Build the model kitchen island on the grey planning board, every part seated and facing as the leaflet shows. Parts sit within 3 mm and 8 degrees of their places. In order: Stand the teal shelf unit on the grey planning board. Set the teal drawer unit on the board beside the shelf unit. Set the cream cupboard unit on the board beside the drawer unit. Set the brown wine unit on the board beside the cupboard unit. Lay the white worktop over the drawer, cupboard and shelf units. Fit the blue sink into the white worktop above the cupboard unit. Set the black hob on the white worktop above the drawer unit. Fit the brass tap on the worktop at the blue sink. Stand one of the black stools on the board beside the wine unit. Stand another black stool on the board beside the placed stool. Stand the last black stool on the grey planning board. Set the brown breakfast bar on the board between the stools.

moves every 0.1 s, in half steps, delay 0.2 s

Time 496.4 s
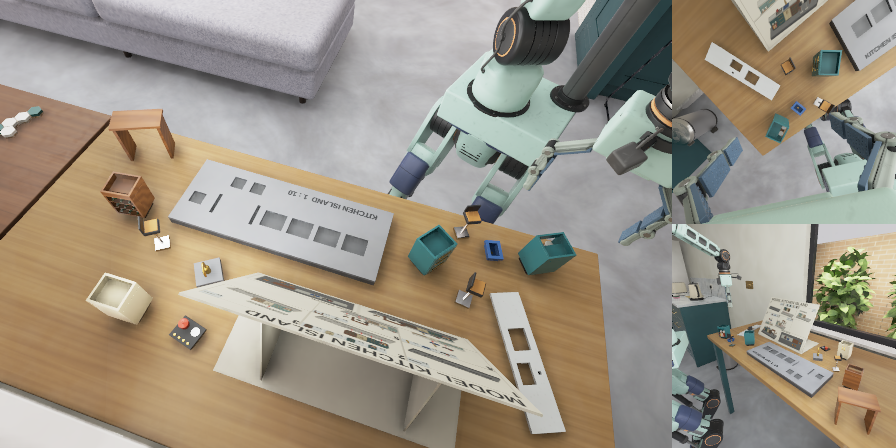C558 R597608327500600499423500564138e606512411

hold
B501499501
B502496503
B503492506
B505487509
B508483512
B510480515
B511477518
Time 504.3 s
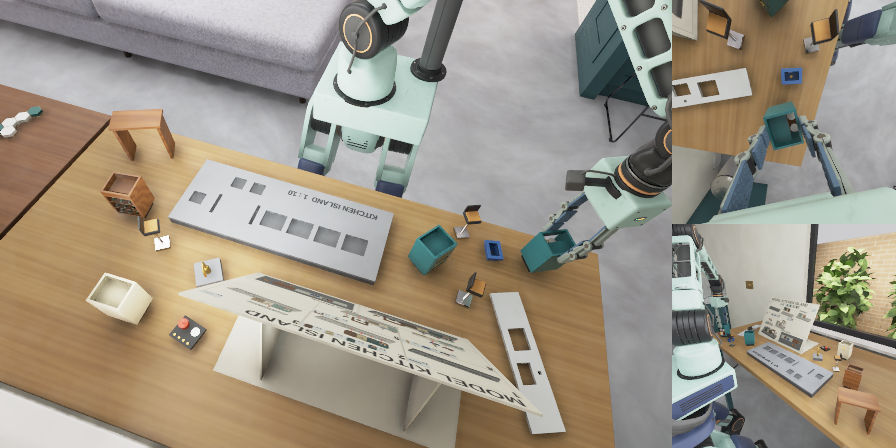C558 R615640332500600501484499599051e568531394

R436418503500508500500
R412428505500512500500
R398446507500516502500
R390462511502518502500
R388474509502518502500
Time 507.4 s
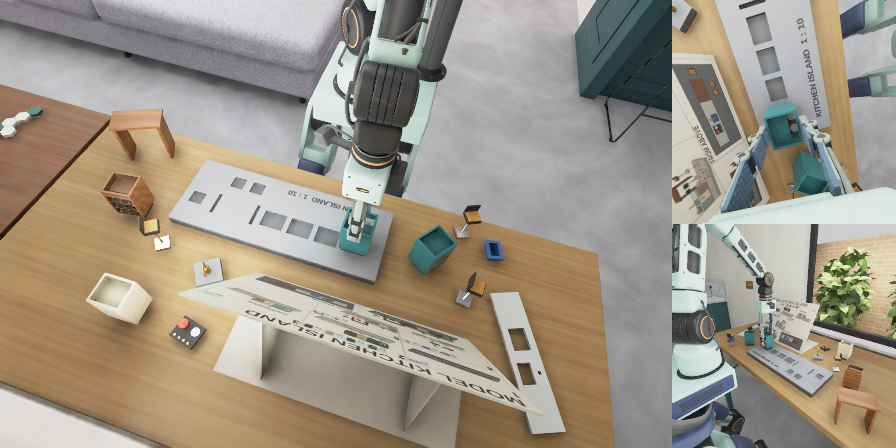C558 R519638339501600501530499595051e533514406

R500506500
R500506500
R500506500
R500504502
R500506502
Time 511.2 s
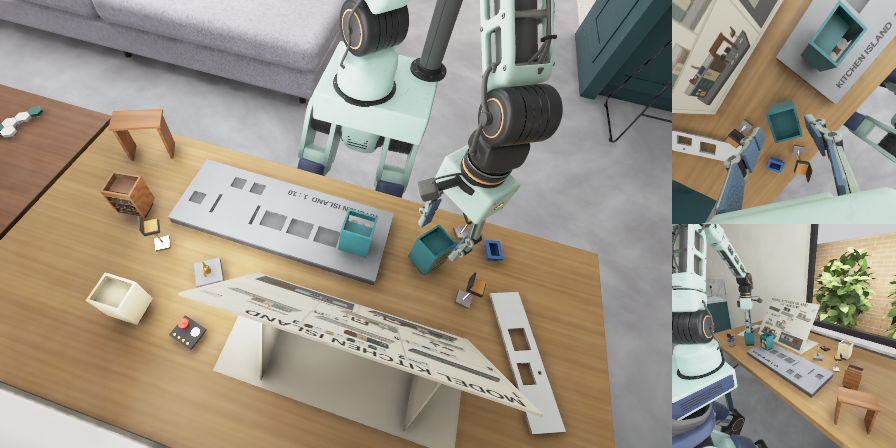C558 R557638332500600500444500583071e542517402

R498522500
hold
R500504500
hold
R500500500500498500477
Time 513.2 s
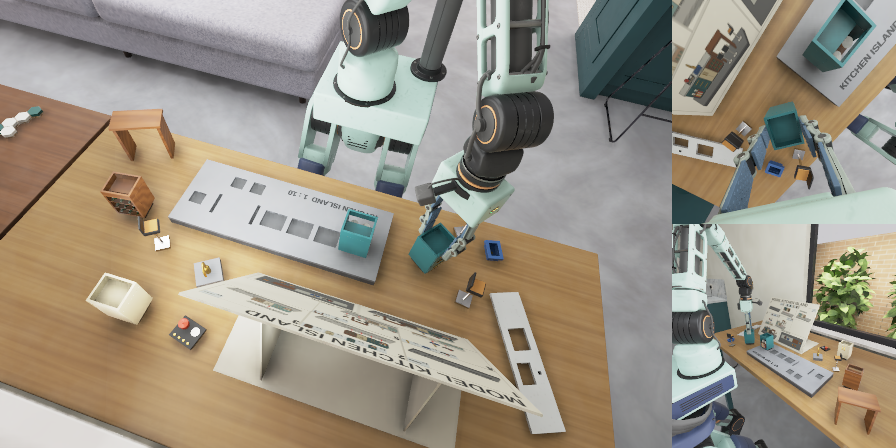C558 R556640332500600500444500583053e542517401

R472426505500448500500
R467440508500436500500
R463450508500432500500
R459458509502432500500
R455466510502432500500
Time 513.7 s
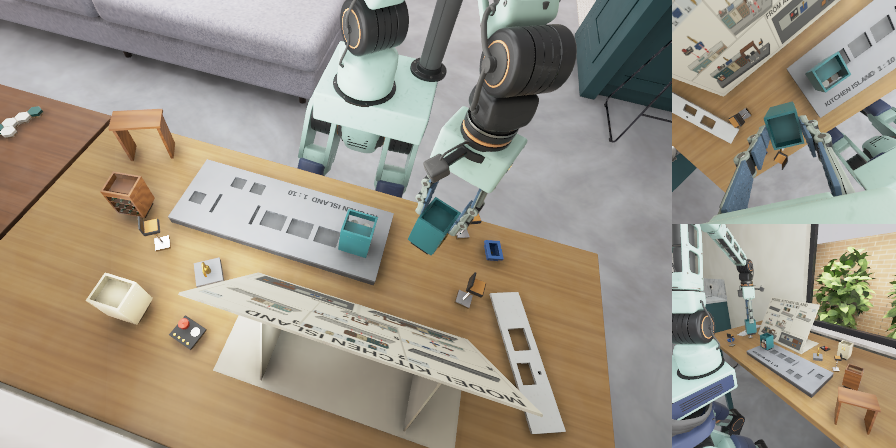C558 R550621334500600499418501558053e534513412

R447472511500432500500
R444476514500432500500
R442482514500432500500
R441486512500430500500
R442488514500432500500
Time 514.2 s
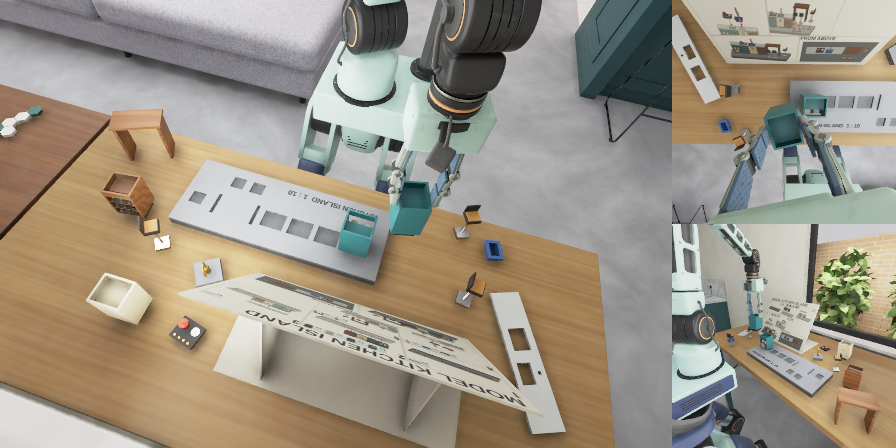C558 R537612337501600499400501497053e529511419

R442492514500432500500
R444492514500432500500
R443492512500432500500
R441494512500430502500
R437500513500432500500
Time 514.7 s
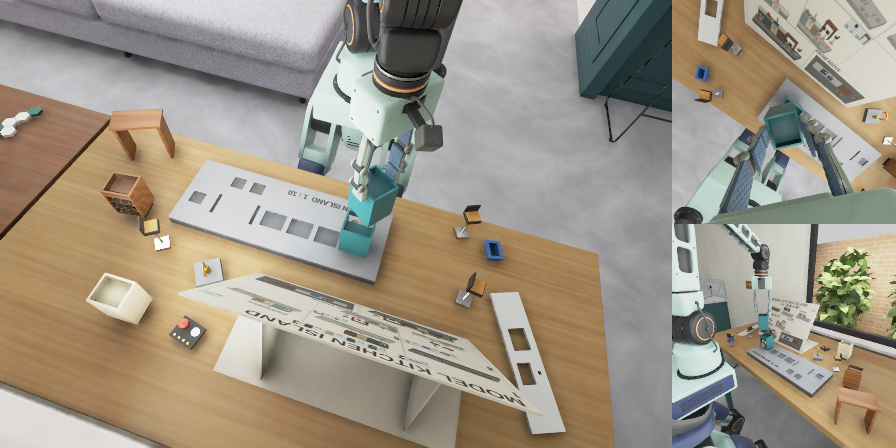C558 R521609340501600500422501438053e525510423

R438520515500444500500
R442544514500460500500
R463572508498476502500
R486590502
R504586501
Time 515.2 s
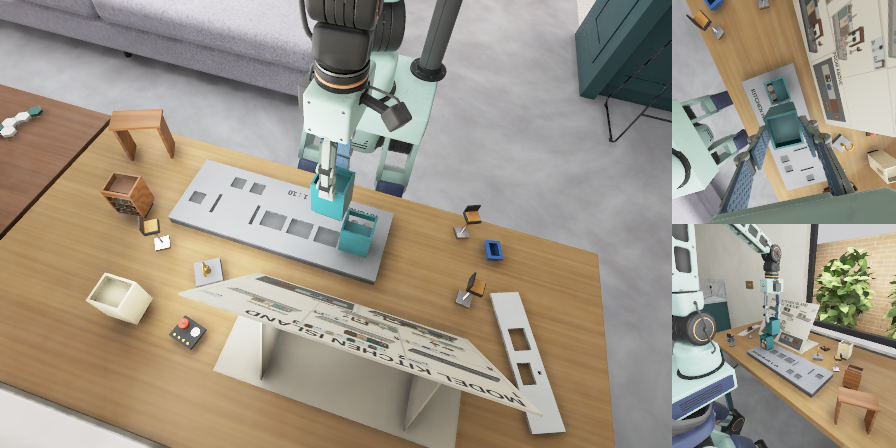C558 R506611343501600500463501407053e524511422

R508570499e511508456
R506552499e510508464
R502534500
R500514500
hold
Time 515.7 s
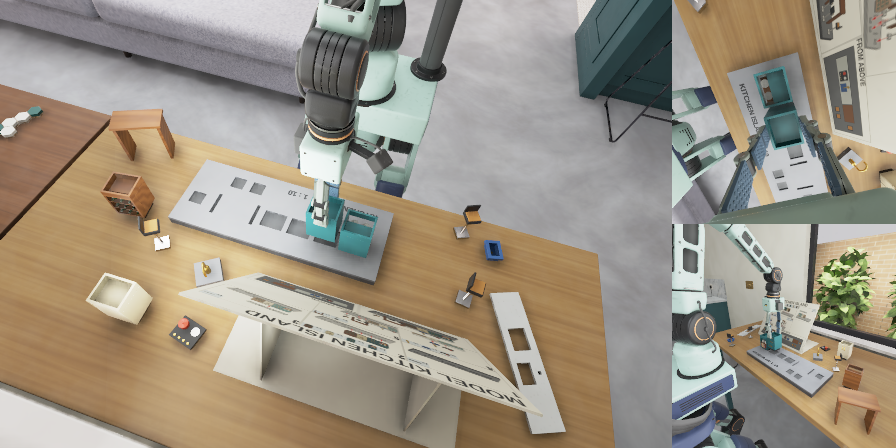C558 R504634344500600500470500405053e526512411

hold
hold
R502500500
R504502499
R508502501502500500500
R508500501
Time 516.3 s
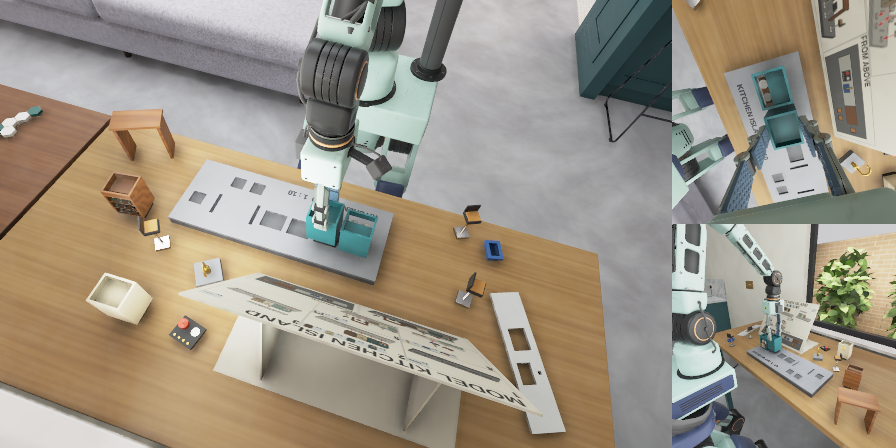C558 R504636344500600500470500405053e526513410

R506502499
R502504500
R502506500
R500506500
R500504500
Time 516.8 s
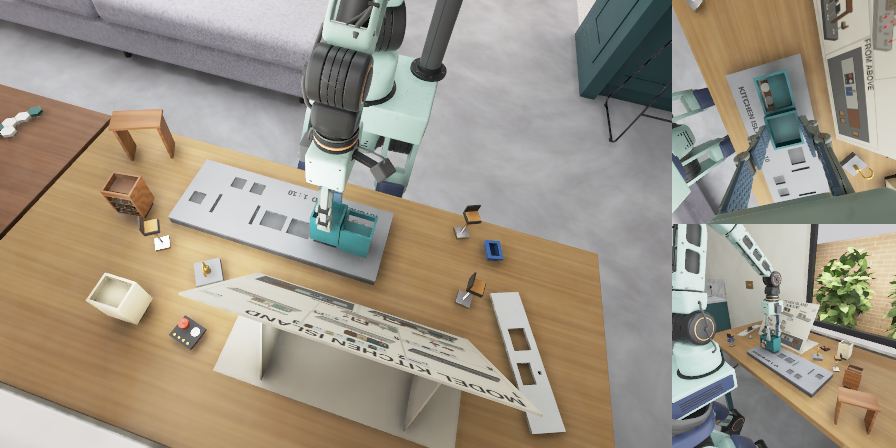C558 R505637344501600500470501405053e526513409

R500504500
R500506500
R500506500
R500504500
R500504500
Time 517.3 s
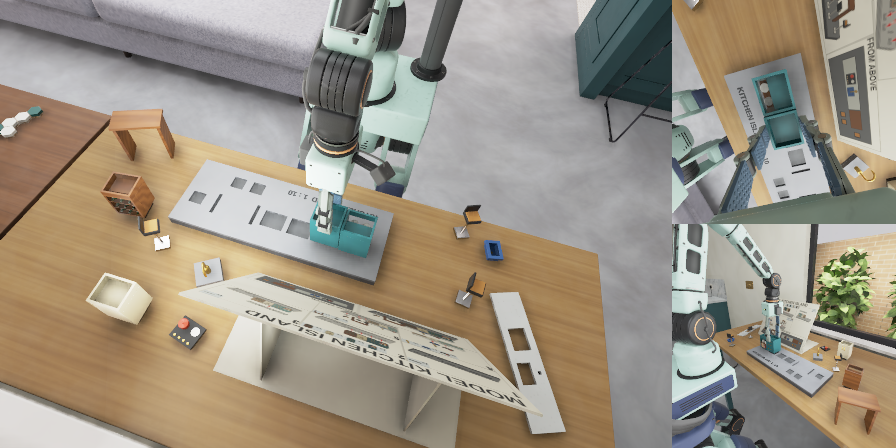C558 R505639344500600500470500405053e526513408

R500504500
hold
hold
R498504500500500500513
R498500500
R496484499
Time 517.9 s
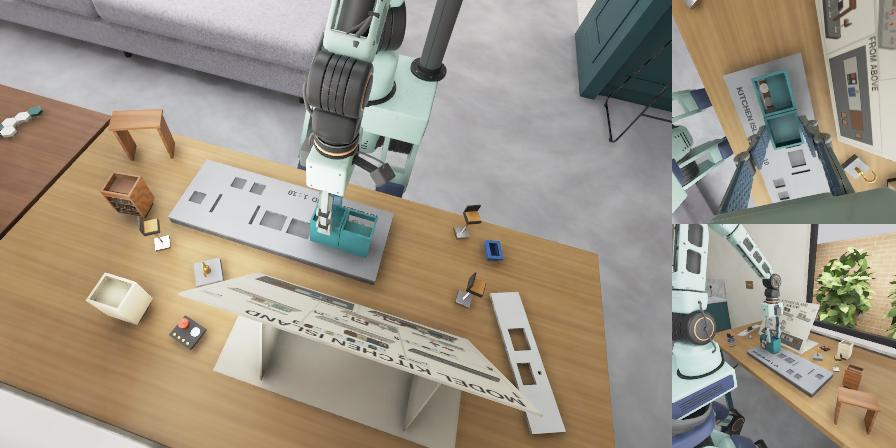C558 R505639344500600500470500405053e526513408

R487466496
R458462483
R428468468
R405482457
R390490452500498500503
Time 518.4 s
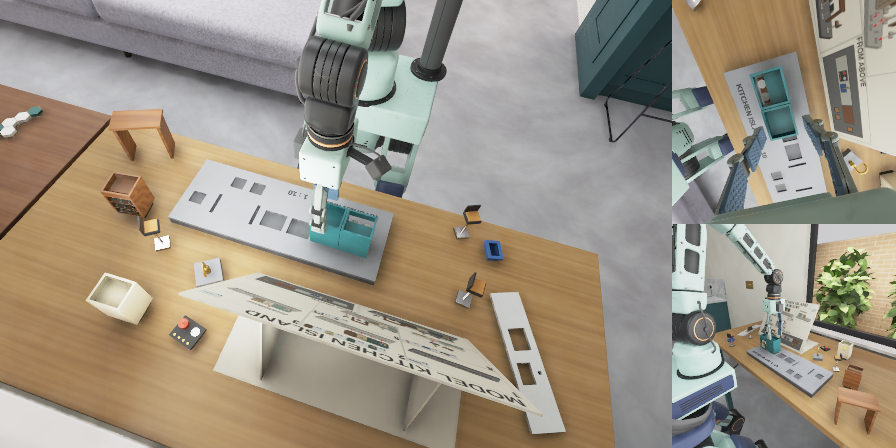C558 R503634343500600500470500405066e525513409

R388496452
R388500452498500500504
R386502451
R386500451e454548431
R388500452
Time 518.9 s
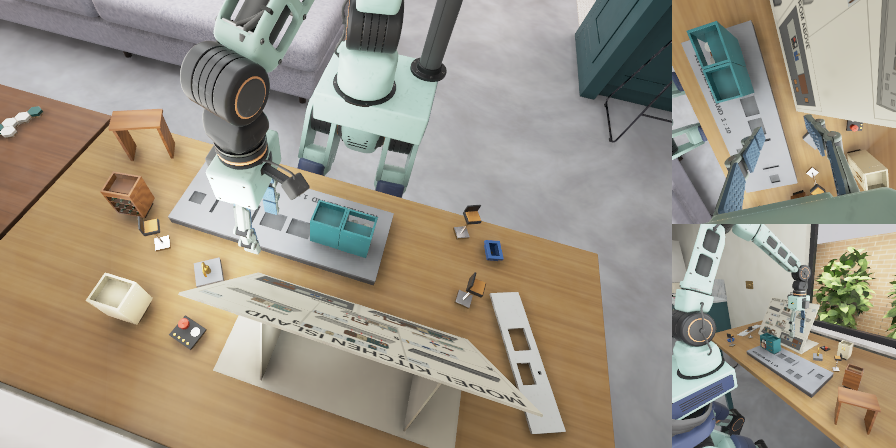C558 R476630331501600501471501404070e517520392

R390502452498498502500
R386502451
R386502451
R391506454
R399510456
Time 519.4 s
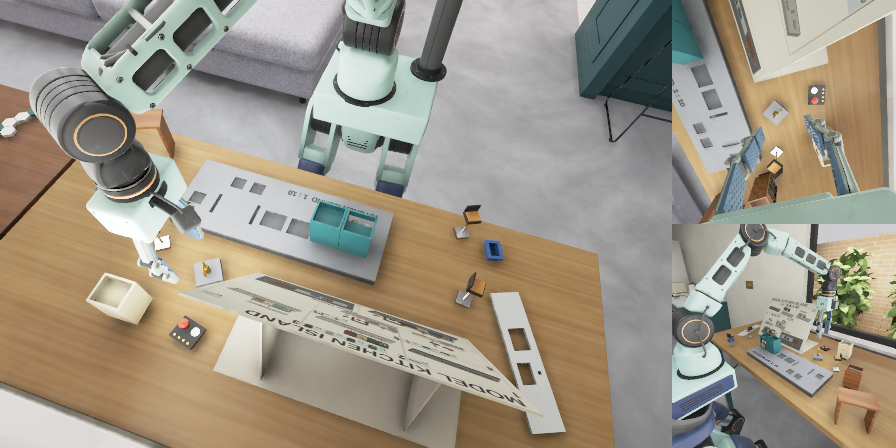C558 R442631316501600501471501404071e501536375

R416518462
R438526470
R464528482
R486524492
R497514496
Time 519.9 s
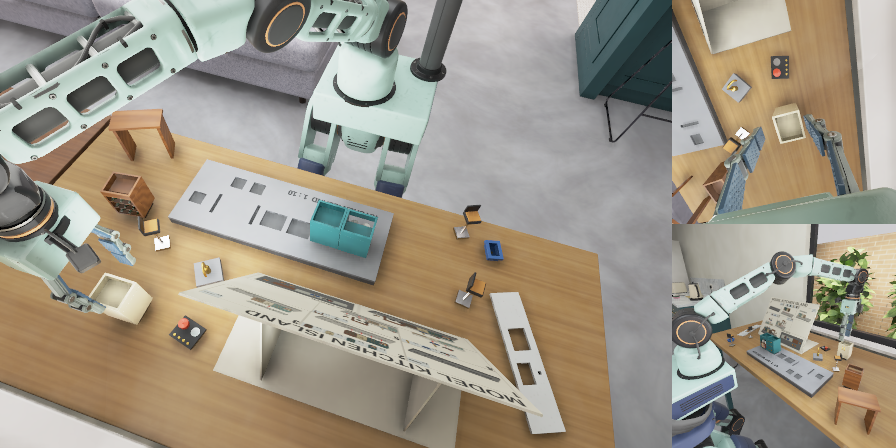C558 R417635306501600501471501404071e480560366

hold
hold
hold
R497510505500498500500
R495520509
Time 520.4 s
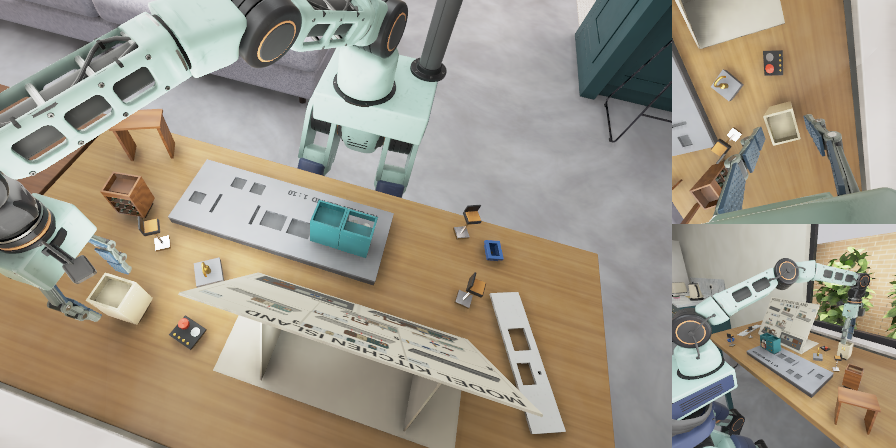C558 R416638305500600500471500404071e478563366

R497524509
R498520502
R500512500
hold
hold
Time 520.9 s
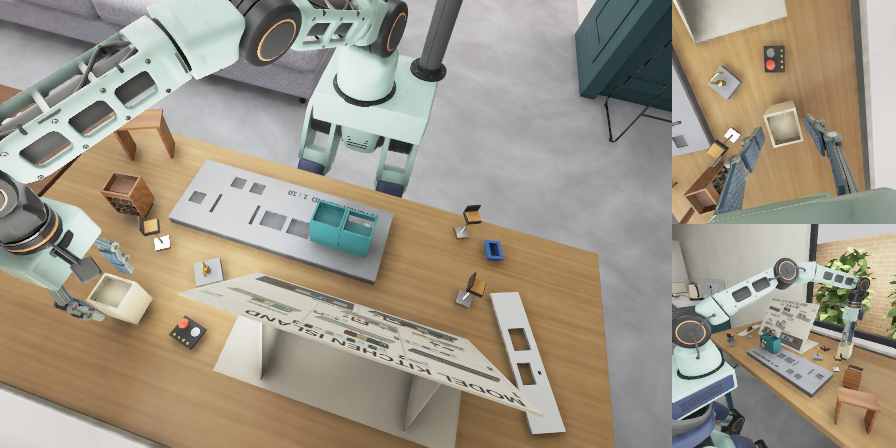C558 R415642306500600500472500404071e478563366

R500500500500500500478
hold
hold
hold
hold
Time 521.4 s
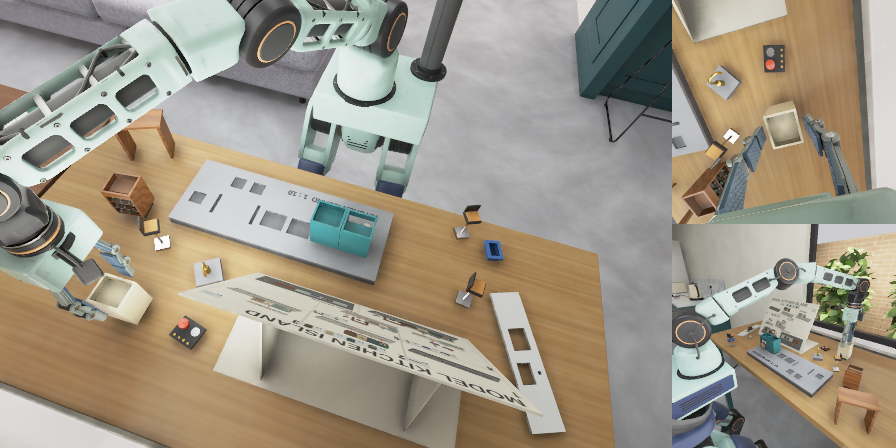C558 R415643306500600500472500404067e478563366

hold
R500502500498500500494
hold
hold
hold
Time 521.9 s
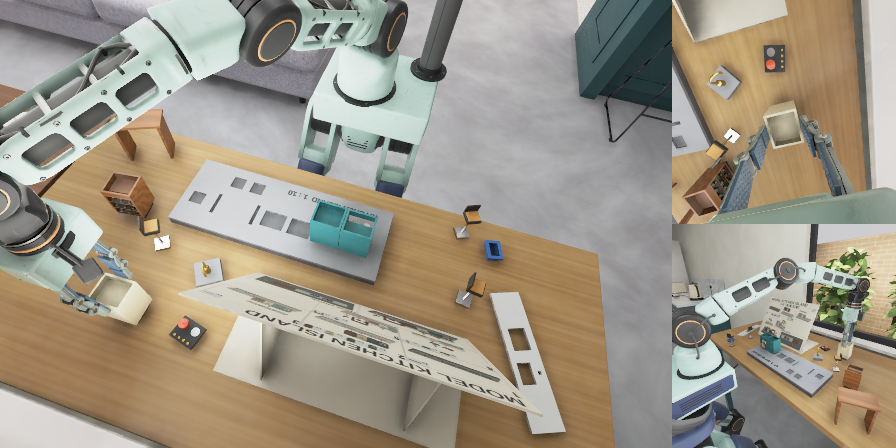C558 R415643306500600500472500404053e478563366

hold
hold
R500488498
R500472500
R503448506
R510432512
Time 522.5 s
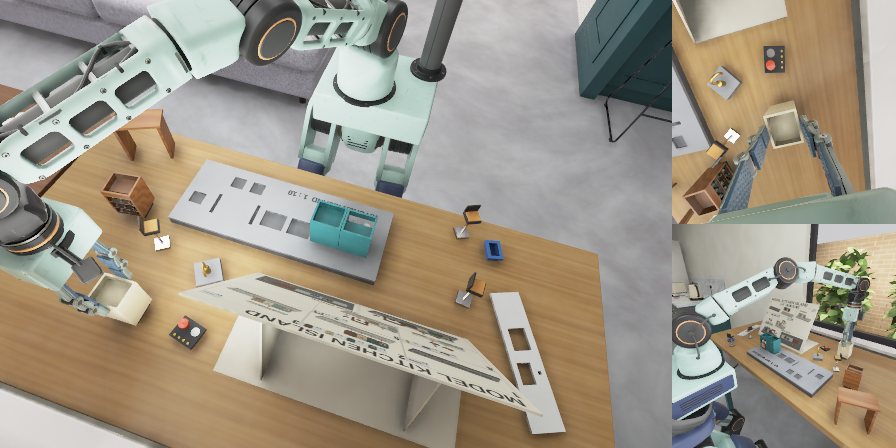C558 R415641306500600500472500404053e478562366

R527424530e537436516
R545430551502500500500
R563450570
R571476581
R575496584
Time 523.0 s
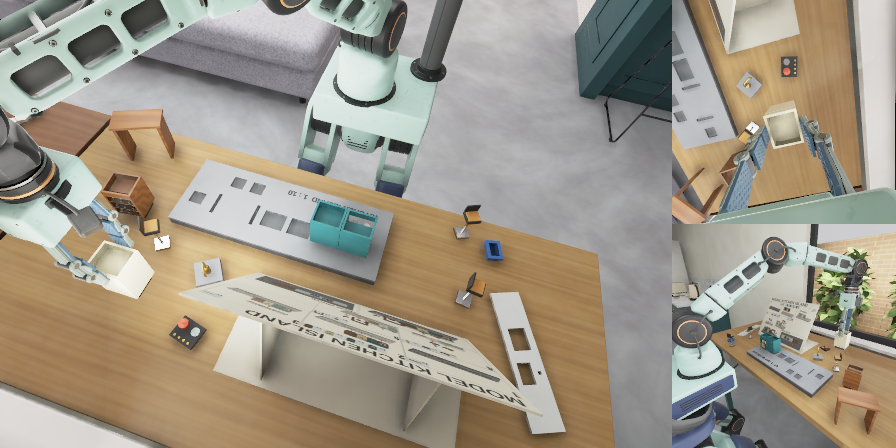C558 R422624314500600499472499404053e486548371

R581504581504502497500
R588508574
R595508567
R603508555
R607508543504500497500
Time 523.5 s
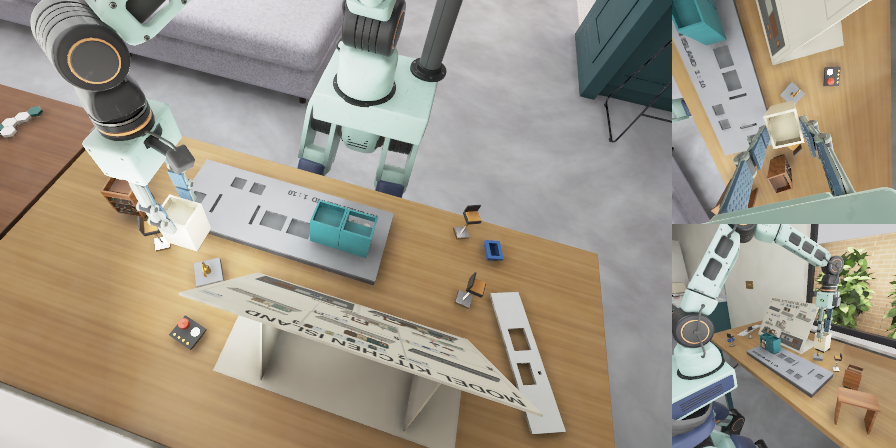C558 R441624334500600500471500404053e504525388

R609508532
R610508526504502499500
R605512521
R598518516
R577526511
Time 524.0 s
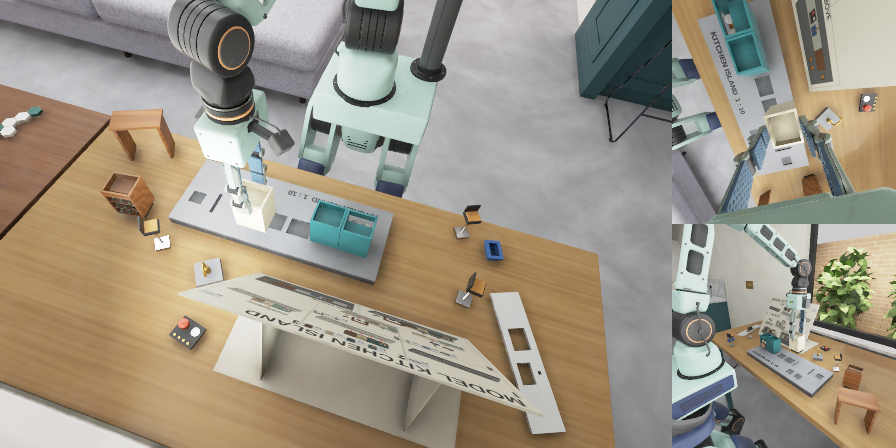C558 R470626345500600501471501404053e517515406

R556532509
R531532505
R513526502
R502514500
R498504500
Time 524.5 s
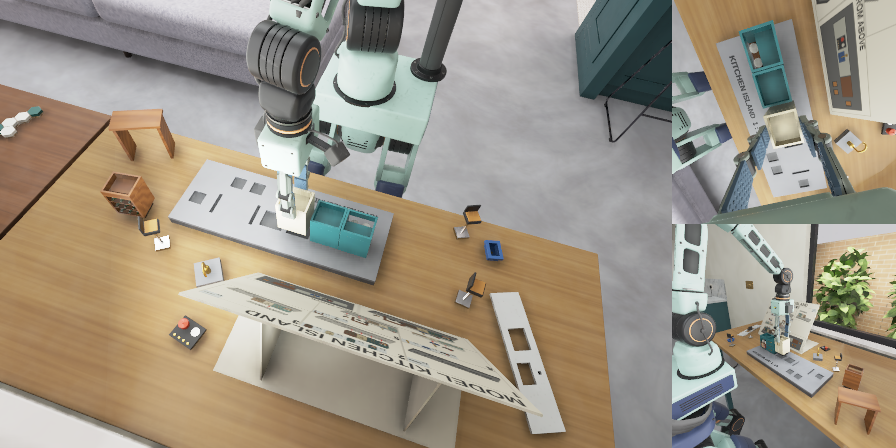C558 R489634348500600502470502405053e521513411

hold
hold
hold
R504500499
R506502499
R506504499500500498500
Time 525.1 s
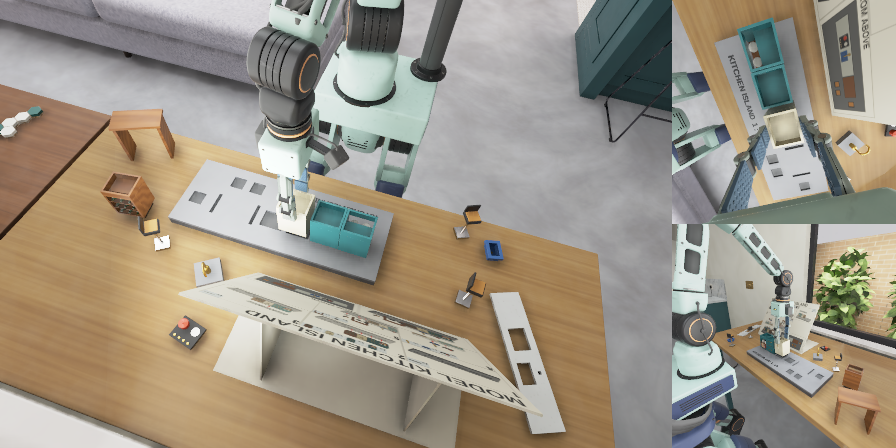C558 R489636348501600502470502405053e521513410

R504504499
R502504500
R502506500
R500506500
R500506500
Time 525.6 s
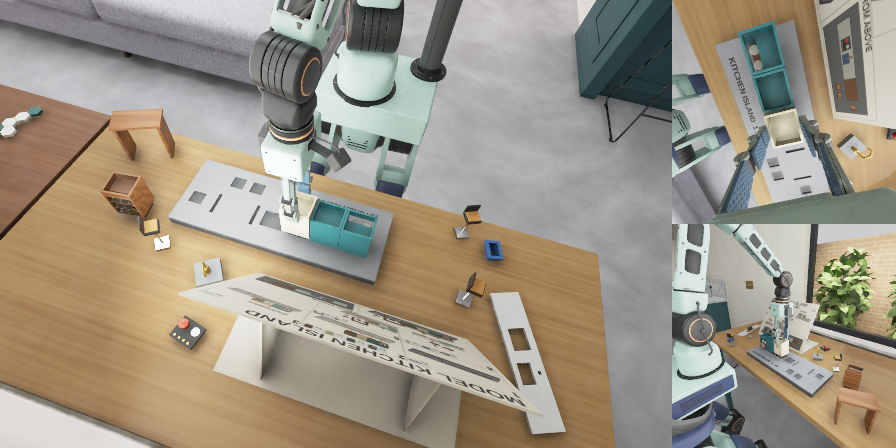C558 R490637348502600502470502405053e521513409

R500504500
R500506500e507502491
R500508500500500500500
R500508500
R500504500
